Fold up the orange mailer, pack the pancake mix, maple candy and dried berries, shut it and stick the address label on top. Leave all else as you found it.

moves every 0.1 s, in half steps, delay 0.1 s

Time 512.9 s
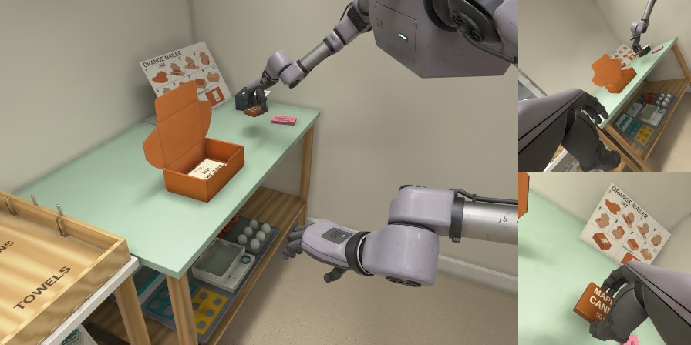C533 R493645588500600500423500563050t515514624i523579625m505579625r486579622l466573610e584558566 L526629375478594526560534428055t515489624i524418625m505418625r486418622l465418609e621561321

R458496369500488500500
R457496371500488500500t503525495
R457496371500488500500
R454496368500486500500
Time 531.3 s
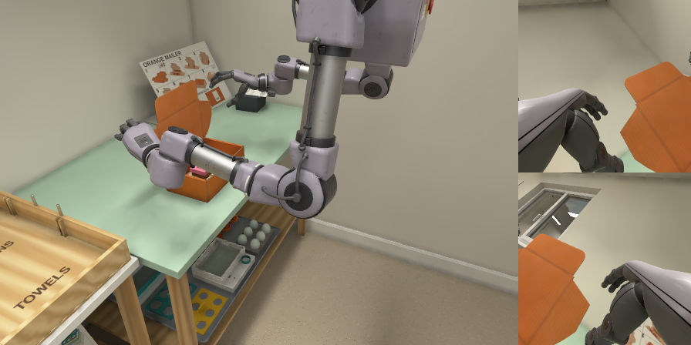C533 R461619568418558497442419508075t515502625i525591626m505592626r485592622l463591608e585600535 L417619475452558566543581460074t515498624i525409625m505408625r485408622l463411609e521602400

R432508507508526515500 L450508547507472517500
R454504494505518510500 L475504540504480511500
R478502480 L502502531
R501502474501502501500 L521504516
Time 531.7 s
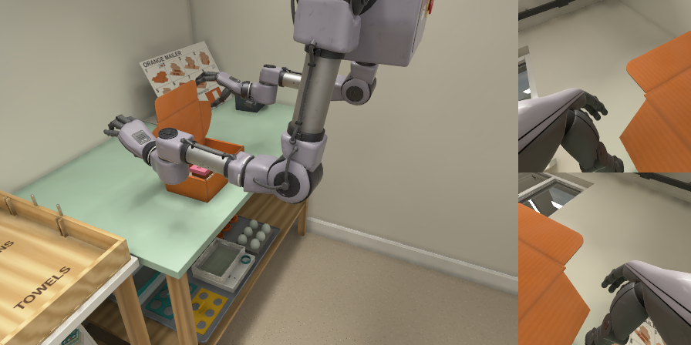C533 R449620569414550513451414513075t515502625i525591626m505592626r485592622l463591608e575601531 L408620484436550558540587470074t515498624i525409625m505408625r485408622l463411609e519602410

R514502475 L524502506
R523500477 L523500499
R527500476 L518500497
R527502473 L513500498t503500500
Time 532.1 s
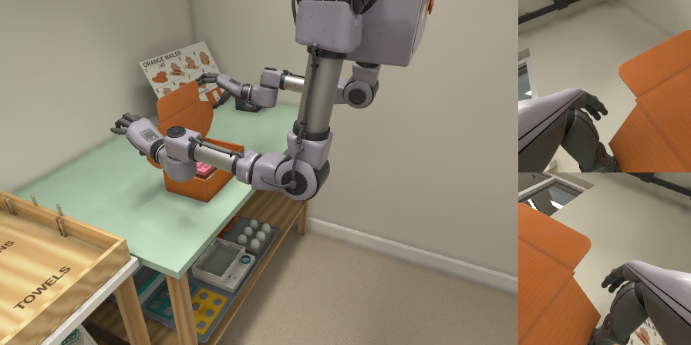C533 R452620565414550513451413512075t513502624i525591626m505592626r485592622l463591608e580602527 L413620485436550558540586470074t513498624i525409625m505408625r485408622l463411609e523603410

R527502470t504500500
R522502466
R519502463t505500500 Lt505500500
R515502462t506500500 L500500500t505500501
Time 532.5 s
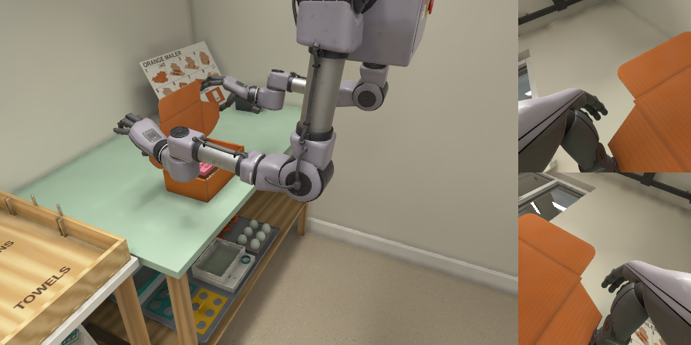C533 R457621559414550513451413512075t512501624i525591626m505592626r485592622l463591608e585602521 L414620485436550558540586470075t512498624i525409625m505408625r485408622l463411609e524603410

R511500464 Lt505500501
R506500466t505501500 Lt505500501
R504502469
R500502479493498496500 Lt505499500
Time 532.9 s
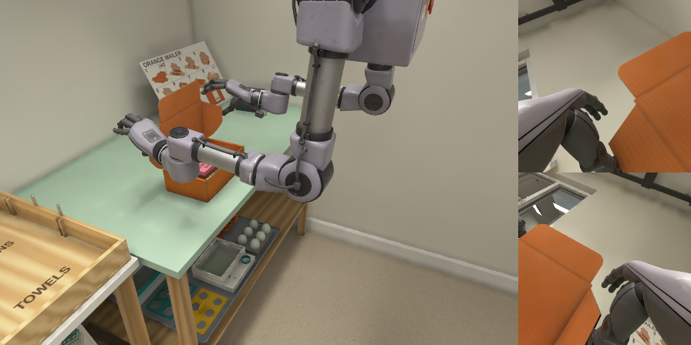C533 R459621551414550513451413512075t516501624i525591626m505592626r485592622l463591608e587603514 L414620485436550558540586470075t514499625i525409625m505408625r485408622l463410609e523603410

R494500492487496491500
R490498502482494487500t501500501
R490498505481496486500
R490498505481496486500t501501501
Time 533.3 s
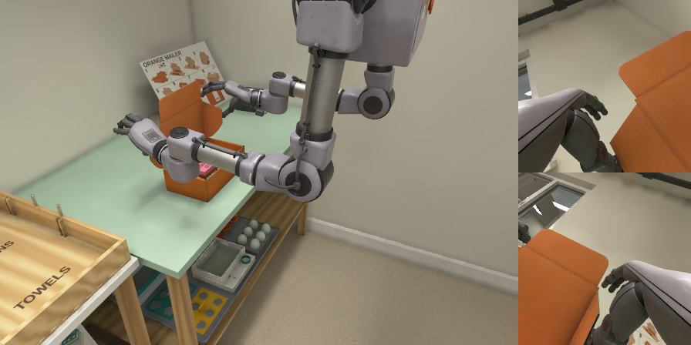C533 R458622550418557505445418518076t517501624i525591626m505592626r485592622l463591608e582603507 L414620485436550558540586470074t516498624i525409625m505408625r485408622l463410609e523603410

R485502502468484479500
R477508501453470472500t500501500m500499500l500499500
R476512500448464468500t500504500i500496500m500496500r500496500l501497501 Lt502500500
R478516494450464469500t500505500m500495500l501496501
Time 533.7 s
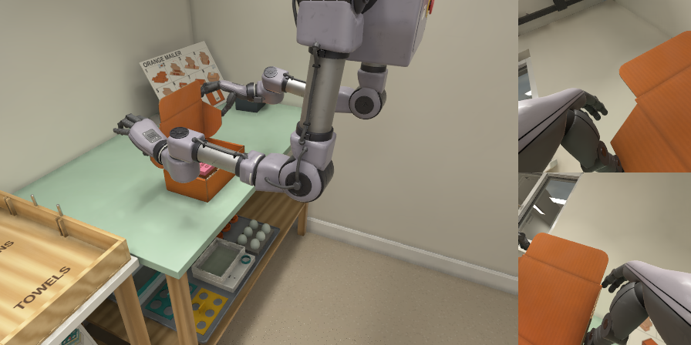C533 R455623549430567477429435527076t515500625i525591626m505592626r485592622l463590609e575603516 L414620485436550558540586470074t516498624i525409625m505408625r485408622l463410609e523603410

R482516490453466472500i500496500m500495500r500496500l501494501 Lt501500500
R487516491457472476500t501504500i500496500m500495500r500496500l501495500
R490512491465480477500t501507500i500496500m500495500r500495500l501496500
R492512491469484478500t501510500i500495500m500495500r500495500l501496500
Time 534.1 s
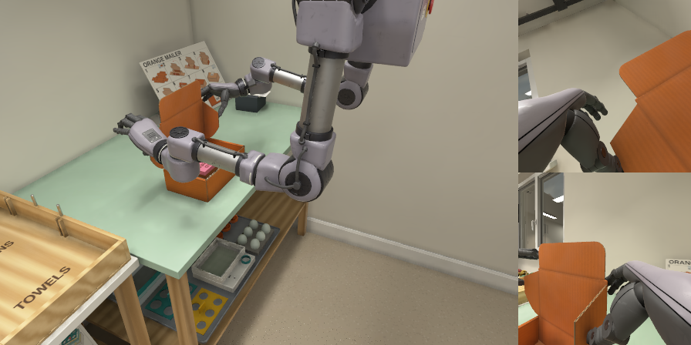C533 R453627546452565441412460526065t514505624i524586626m505585626r486586622l464583610e566601529 L414620485436550558540586470075t516498624i525409625m505408625r485408622l463410609e523603410

R491510489473490482500t502511500i500496500m500495500r500495500l501495500 Lt501500500
R491510489478494483500t502511500i500495500m500494500r500494500l501495500
R492508488484496488500t502511500i499493500m500495500r501492500l501496500
R491504486488498492500t501497500m500494500r500495500l501495500
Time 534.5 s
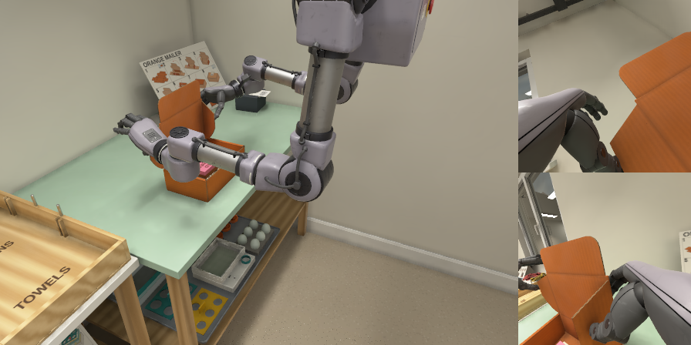C533 R452629543466559427406477526050t514515624i523580626m505579626r486579622l465578609e560599532 L414620485436550558540586470075t515498624i525409625m505408625r485408622l463410609e523603410

R491504486493500493500i499493500m500494500r500495500
R492504485t501494500i499494500m500494500r501494500l501496500
R493504486500500500500i499492500m500494500r501491500l501494500
R494502489500500503500m500494500r501494500l501496500
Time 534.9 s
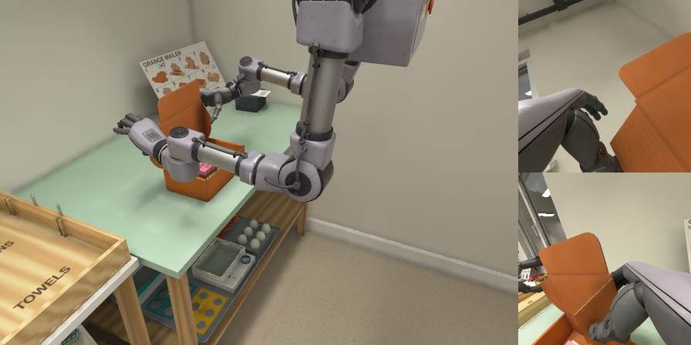C533 R450629540468556424405481526046t514511624i523572626m505571626r487572622l467573610e558599530 L414620485436550558540586470075t515498624i525409625m505408625r485408622l463410609e523603410

R490502491i499494500m500494500r501494500l501495500
R488500492i500500499m500494500r501494500l501495500
R493500493501500501500m500494500r501494500l501495500
Ri500502500m500494500r501494500l501494500
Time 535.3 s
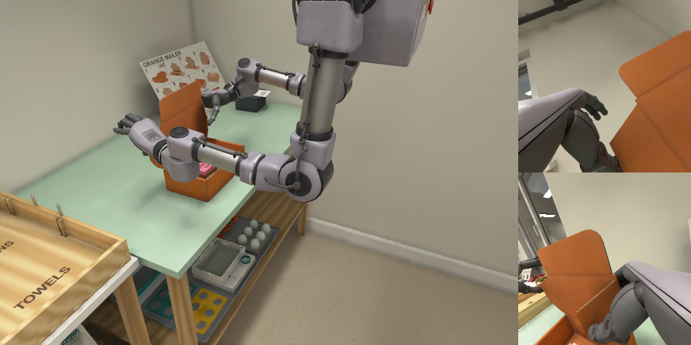C533 R448630538468556424405480526041t514510624i522567625m505564626r488563622l468566610e556599529 L414620485436550558540586470075t515498624i525409625m505408625r485408622l463410609e523603410

R501502499500500503500m500494500r501494500l501494500 Lt501499501
Rt501504500i500501500m500499499r500497500l501496500
Rt501512499i500497499m500498498r500500499
Rt501520498i500494499m500497498
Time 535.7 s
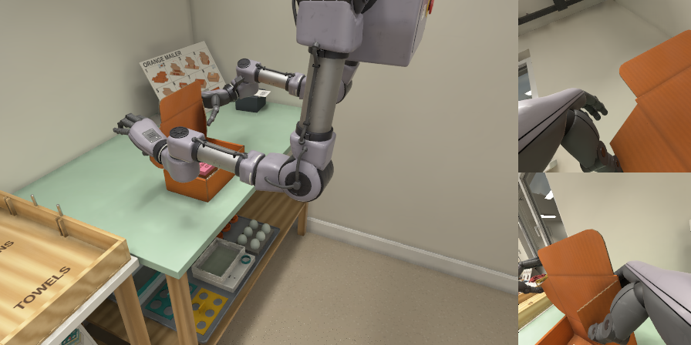C533 R448630538467556424406479525039t514510624i522569625m505560626r488558622l469560610e557599529 L414620485436550558540586470074t515498625i525409625m505408625r485408622l463410609e523603410

Rt501523496i499491497m500494497 Lt502500500
Rt501517497m500492497
Rt501513497i499489497m500487496r500498500l500498500
Rr500495500l501495500
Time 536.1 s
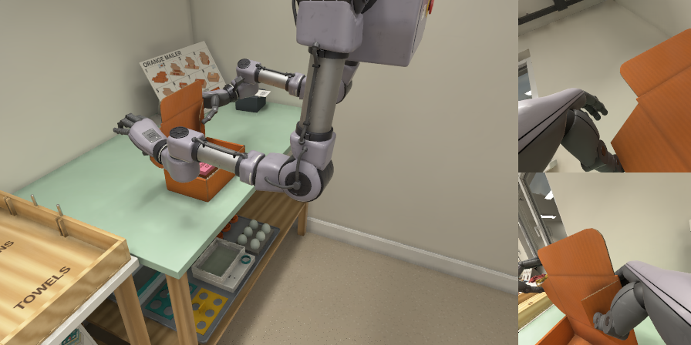C533 R448630538467556424406479526014t515530622i522561623m505556624r488559621l469560610e557599529 L414620485436550558540586470074t516498625i525409625m505408625r485408622l463410609e523603410

Rt500507499i499493499m500491498r500495500l501495500 Lt499500499
Ri500496500m500494499r501494500l501495500
Rt500503500i500498501m500495500l501496500
Rt500505499i500497500m500494499r500495500l501495500 L499500504
